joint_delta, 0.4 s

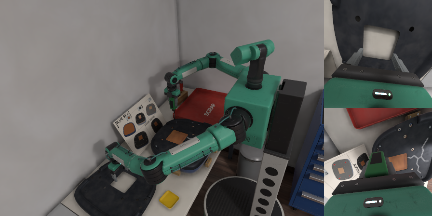R joints 94 28 -95 95 92 -87 -18, 602 -92 992, 1 -1 -100, -100 9 -1, 42. L joints 75 56 -92 72 87 -73 14, 648 490 818, 0 -1 -100, 4 100 -1, 88. Torso joints 642. Base. Camera -120 1047 1877, 49 -67 -56, -84 -53 -10

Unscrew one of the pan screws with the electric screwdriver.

R490509494525485510517490 B500500500
